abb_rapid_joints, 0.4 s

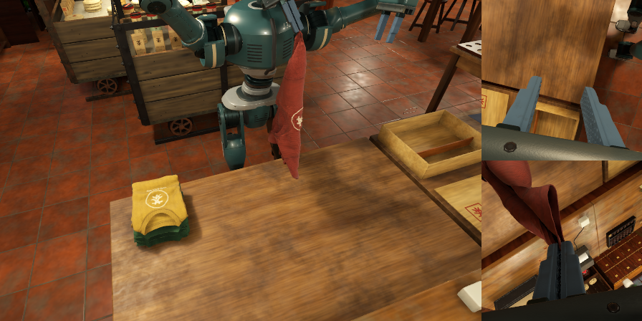R joints 143 33 -94 96 -62 80 -103, 426 -61 1414, 48 31 -82, 6 92 39, 2. L joints 140 69 -98 108 -56 102 -44, 359 286 1315, 17 -26 -95, -98 -1 -18, 43. Torso joints 482. Base. Camera 1132 -439 1691, -70 22 -68, 31 95 -2
T_ROB_R: MoveAbsJ [143.0,33.2,-94.3,95.6,-62.1,79.9,-103.0], vmax, fine, tool0;
T_ROB_R: g_MoveTo 1.9;
T_ROB_L: MoveAbsJ [139.9,69.5,-98.2,108.4,-55.5,102.0,-43.7], vmax, fine, tool0;
T_ROB_L: g_MoveTo 43.4;
Set_torso [482.3];
Set_base [0.0,0.0,0.0];

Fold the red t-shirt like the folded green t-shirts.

T_ROB_R: MoveAbsJ [143.0,33.2,-93.8,96.1,-63.1,80.3,-106.2], vmax, fine, tool0;
T_ROB_R: g_MoveTo 0.0;
Set_base [0.0,-0.1,0.0];
